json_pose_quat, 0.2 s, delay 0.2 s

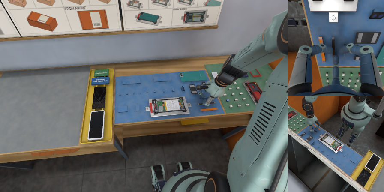R 376 -162 860, 0 10 -100, 87 -50 -5, 19, tips 0 -17 132, 15 9 133, -15 8 132. Base. Camera 42 203 1488, 53 -6 -85, -10 -99 0
{"arm": {"position": [0.376, -0.162, 0.860], "rotation": [0.041, -0.865, -0.499, -0.025], "gripper": 0.019, "thumb": [0.000, -0.017, 0.132], "index": [0.015, 0.009, 0.133], "middle": [-0.015, 0.008, 0.132]}, "base": [0.000, 0.000, 0.000]}

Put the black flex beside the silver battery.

{"arm": {"position": [0.370, -0.225, 0.855], "rotation": [0.025, -0.866, -0.499, -0.014], "index": [0.015, 0.009, 0.132], "middle": [-0.016, 0.008, 0.132]}}
